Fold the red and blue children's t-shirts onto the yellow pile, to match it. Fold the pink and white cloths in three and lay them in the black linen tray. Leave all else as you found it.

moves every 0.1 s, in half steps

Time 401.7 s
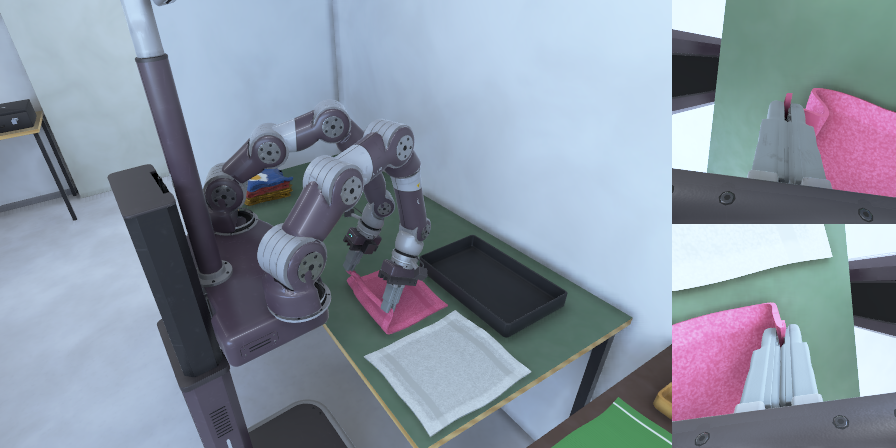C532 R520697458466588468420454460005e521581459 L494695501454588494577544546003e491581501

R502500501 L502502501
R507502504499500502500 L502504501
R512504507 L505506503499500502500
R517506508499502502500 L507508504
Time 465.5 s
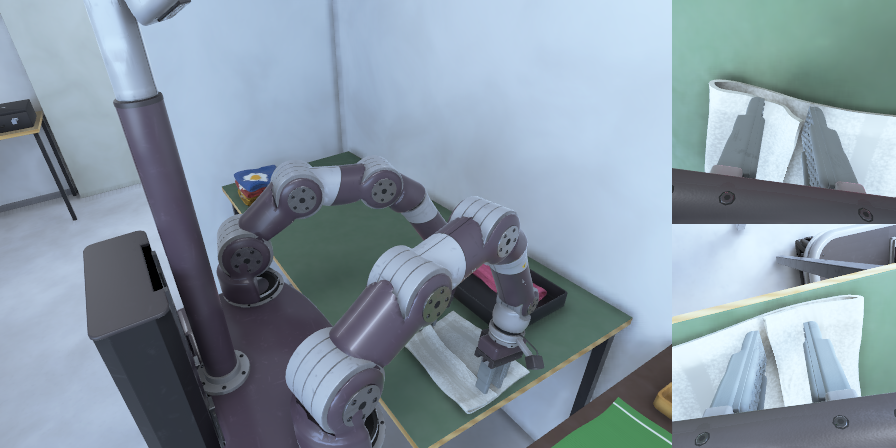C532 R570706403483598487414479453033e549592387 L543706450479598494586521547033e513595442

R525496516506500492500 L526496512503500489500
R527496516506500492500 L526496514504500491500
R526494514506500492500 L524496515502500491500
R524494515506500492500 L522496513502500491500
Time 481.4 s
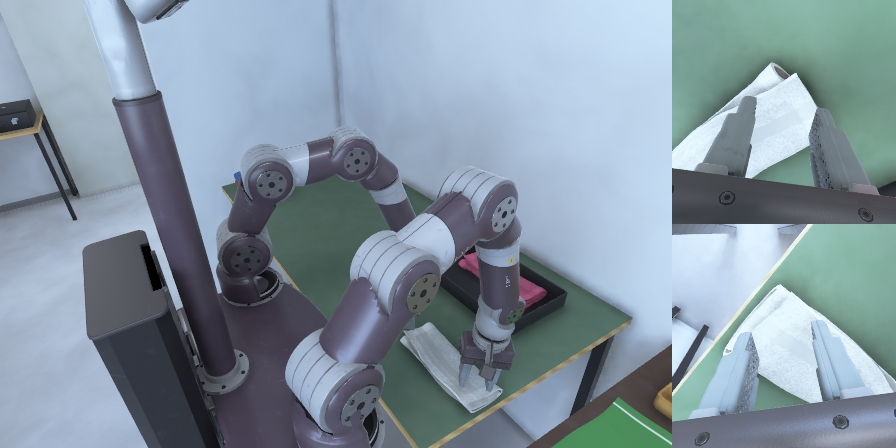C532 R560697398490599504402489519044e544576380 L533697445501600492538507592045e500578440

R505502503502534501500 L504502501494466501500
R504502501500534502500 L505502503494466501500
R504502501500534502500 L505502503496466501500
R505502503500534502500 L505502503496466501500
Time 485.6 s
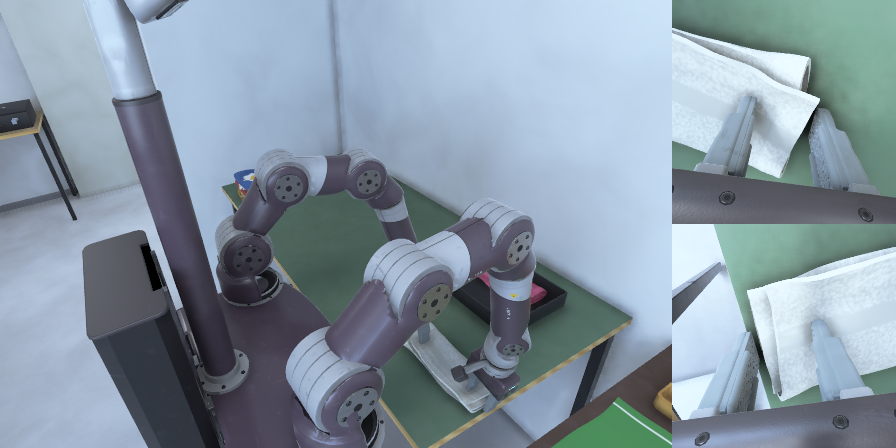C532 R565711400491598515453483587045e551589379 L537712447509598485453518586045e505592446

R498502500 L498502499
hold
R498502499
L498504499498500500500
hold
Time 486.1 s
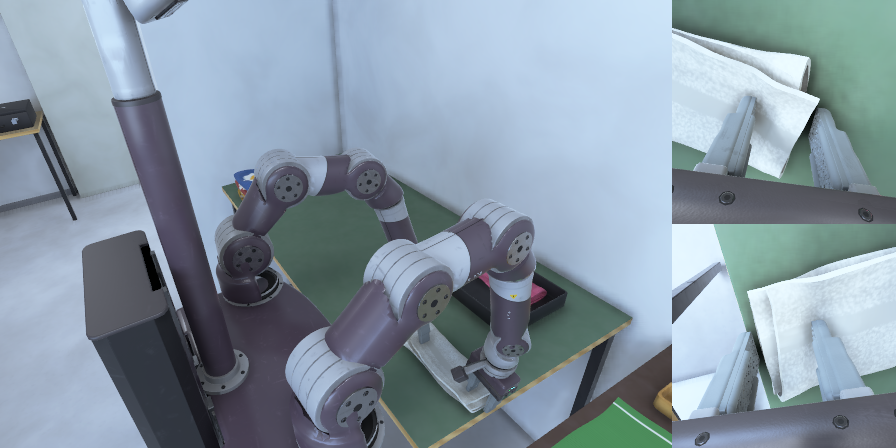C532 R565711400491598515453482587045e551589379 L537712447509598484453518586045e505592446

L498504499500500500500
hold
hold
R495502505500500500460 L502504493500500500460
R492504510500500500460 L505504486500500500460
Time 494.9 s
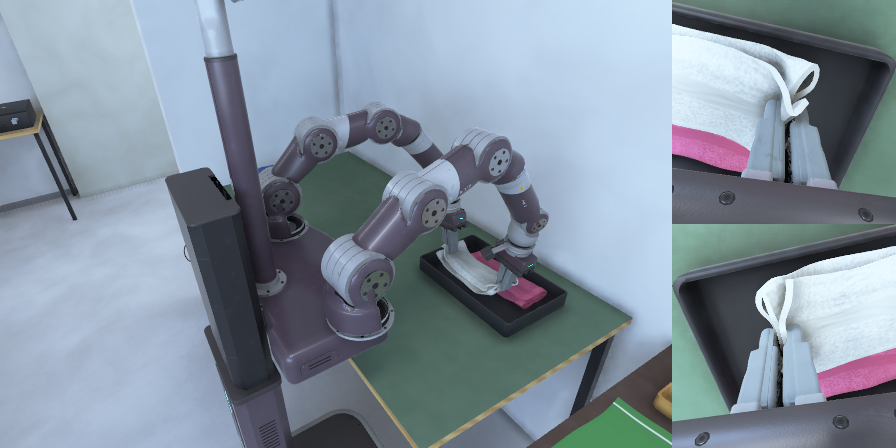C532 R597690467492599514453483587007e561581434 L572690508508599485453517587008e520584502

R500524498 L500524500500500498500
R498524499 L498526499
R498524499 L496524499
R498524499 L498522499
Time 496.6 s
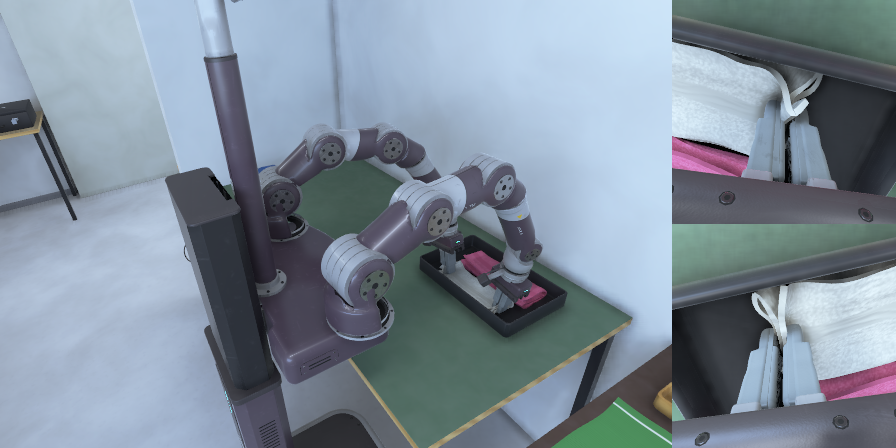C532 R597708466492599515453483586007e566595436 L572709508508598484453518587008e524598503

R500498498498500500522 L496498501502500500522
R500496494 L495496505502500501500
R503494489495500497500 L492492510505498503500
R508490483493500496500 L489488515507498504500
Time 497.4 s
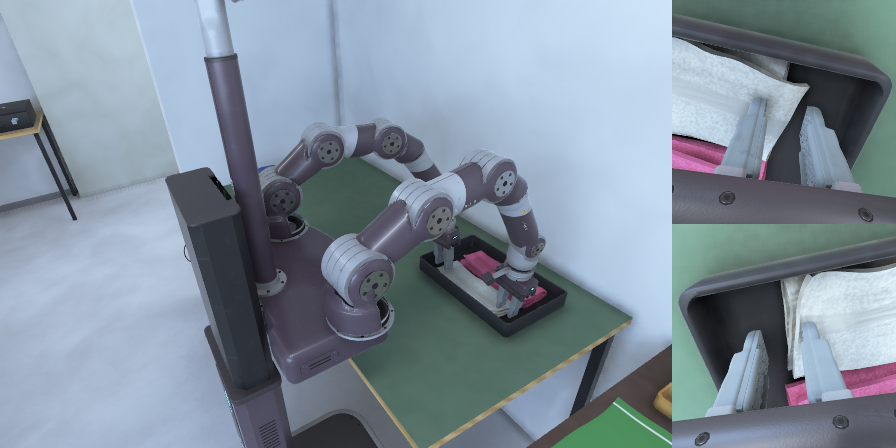C532 R600705461496600507452491587029e566592435 L569706513504600493452508587030e523595503

R499476494495500497500 L497478503
R500470498 L496472501502500501500
R498470500 L496468501
R498470499498500499500 L496470499
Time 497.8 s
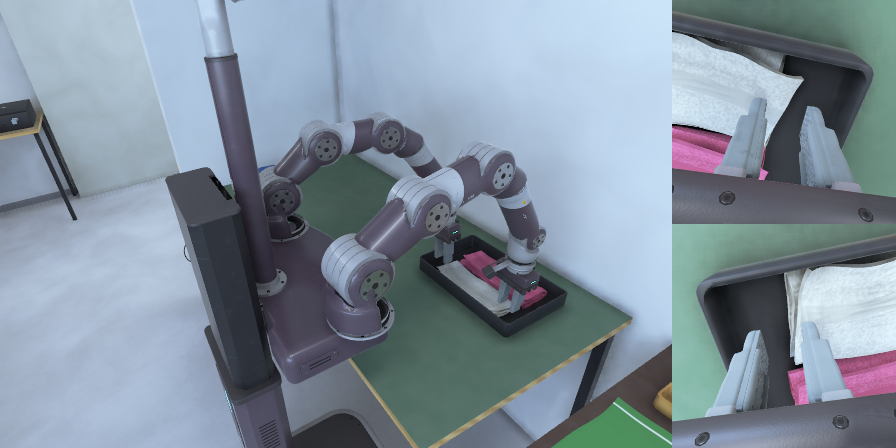C532 R600700460497600505452494588029e564588435 L568700514503600495452506587030e522591503

R498472499 L498472499
R498472499 L496474499502500501500
R495474497 L496472499
R495472497 L495472497
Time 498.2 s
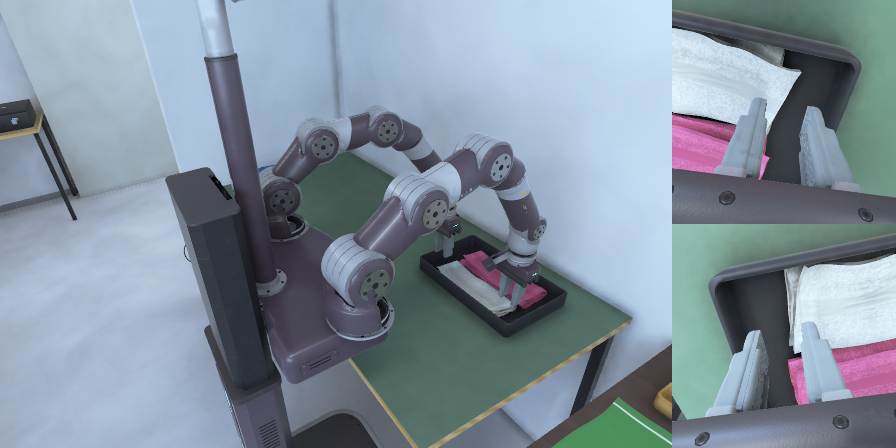C532 R600694460498600504452495588029e562583434 L568695514502600496452504588030e521586502

R493472498498500500500 L493472496
R491474498 L493474496
R491476498 L493476498500500502500
R493478498500500498500 L493480498
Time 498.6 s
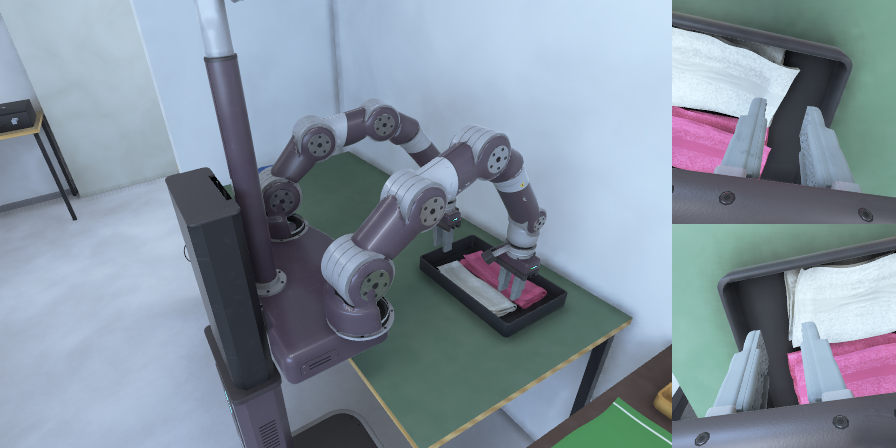C532 R599688459497600504452496588029e560579434 L567689513502600497452504587030e519582501

R495486497 L495484497
R497490497 L495490497
R498494499
hold
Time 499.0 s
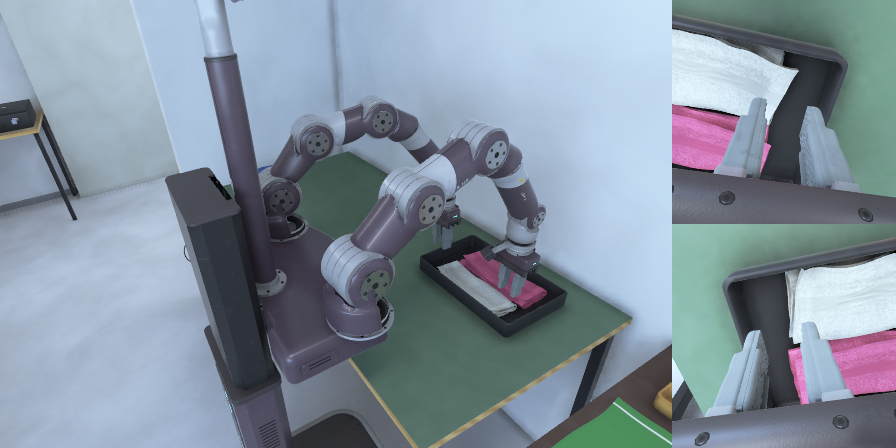C532 R598686459498600503452496588029e559577433 L566687512502600497452504588030e518580500

hold
hold
R495492497500500500540 L494492500502500500540
R492486494500500500540 L488484501502500500540
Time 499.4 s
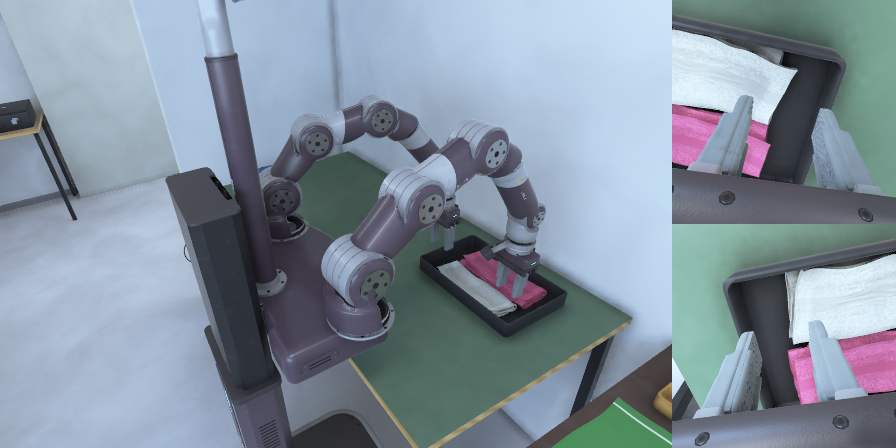C532 R598686459498600503452496588055e559576433 L566686513502600497452503588065e518579500

R484476485498500499540 L477472500502500500540
R477466481498500499525 L469464500502500500524
R469460477 L460460498
R466460471498500499500 L452460498502500501500
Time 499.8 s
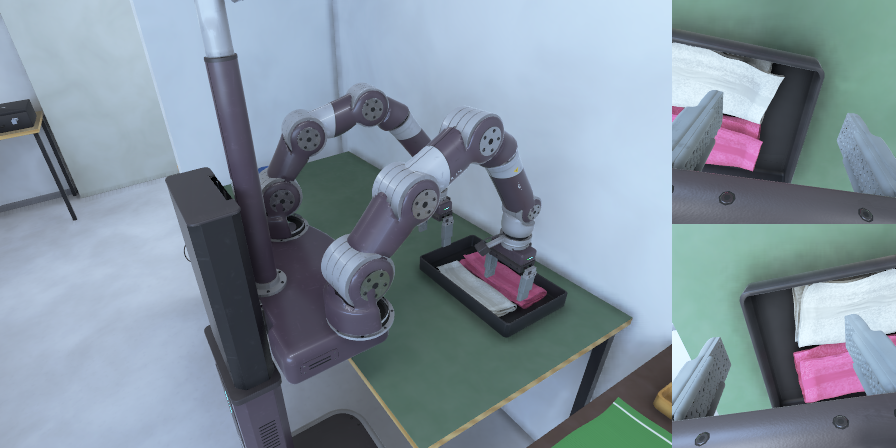C532 R593678454499600502452498588094e555569430 L559679512502600499452502588094e512572499

R463466468 L448464497
R461470467 L446468497
R458472465498500500500 L444472498500500502500
R456474466 L439474497
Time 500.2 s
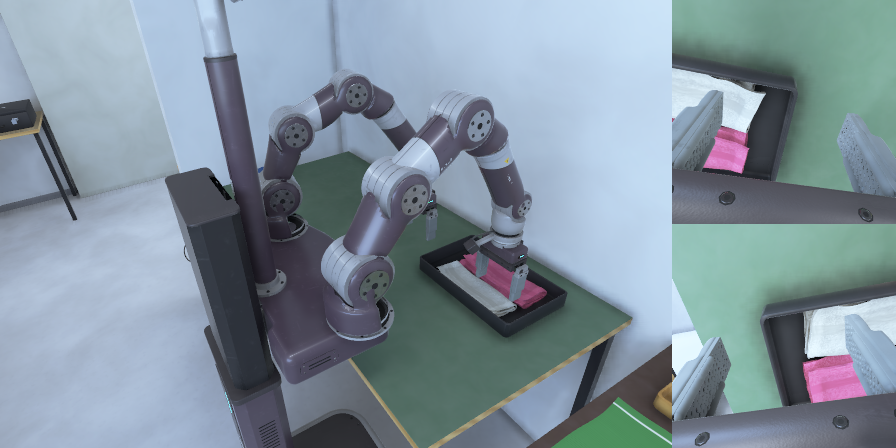C532 R584672447500600501452499588094e548561426 L547672512502600500452501588094e503563498

R453478462 L437476495
R453480462498500500500 L435480494500500502500
R456484466 L438486493
R461490469 L447492495500500502500
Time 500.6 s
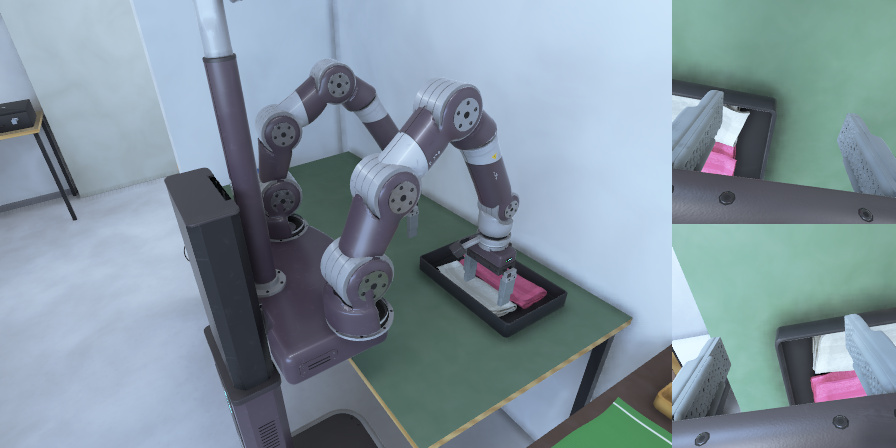C532 R575669439500600501452500588094e541554421 L534668511501600500452501588094e494556496

R471494476498500500500 L460496498
R482496486 L475498498500500502500
hold
L496498499
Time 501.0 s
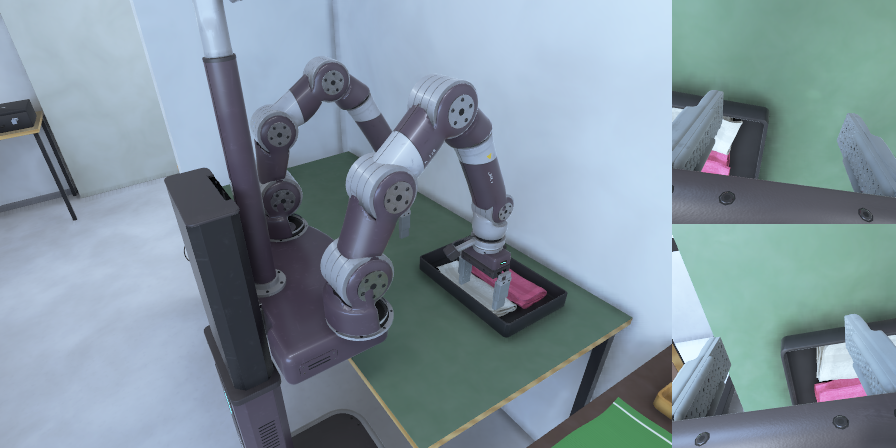C532 R572668437500600500452500588094e539552419 L529668510501600500452500588094e490555495

hold
R498498499 L498498499
hold
hold
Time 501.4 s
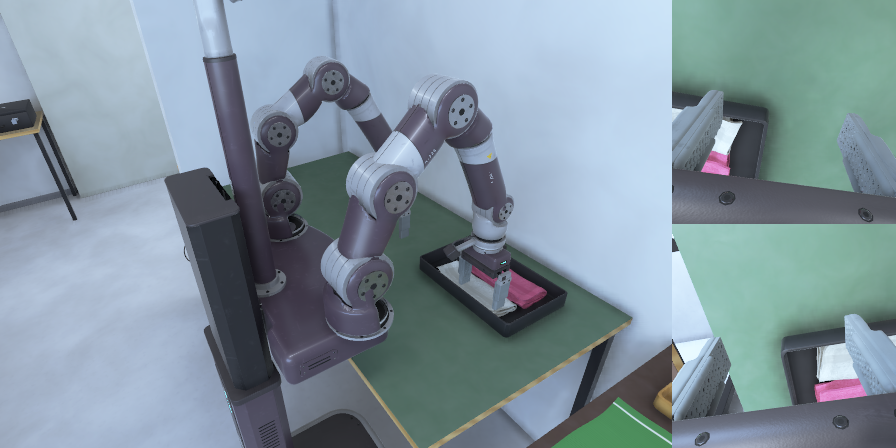C532 R572668436500600500452500588094e539552419 L529668510500600500452500588094e490555495

hold
hold
hold
hold
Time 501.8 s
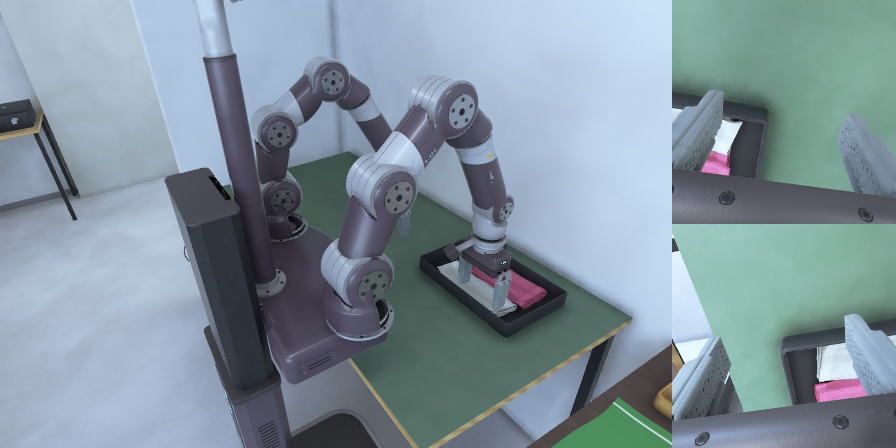C532 R572668437500600500452500588094e539552419 L529668510500600500452500588094e490555495

hold
hold
hold
hold
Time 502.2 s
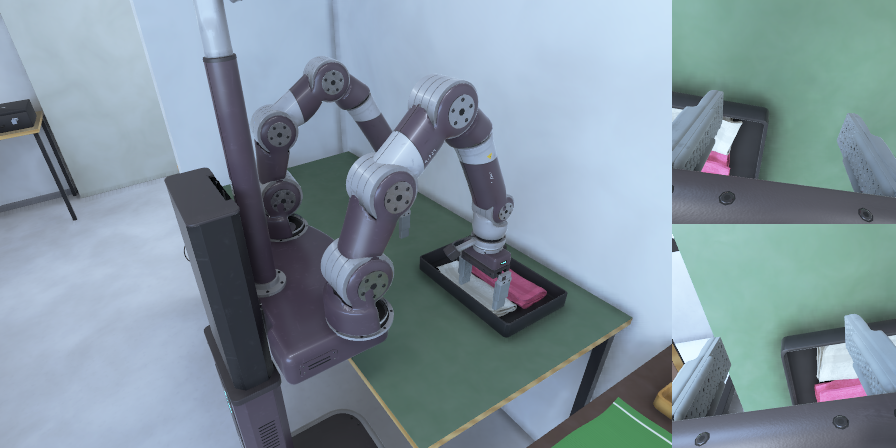C532 R572668436500600500452500588094e539552419 L529668510500600500452500588094e490555495

done
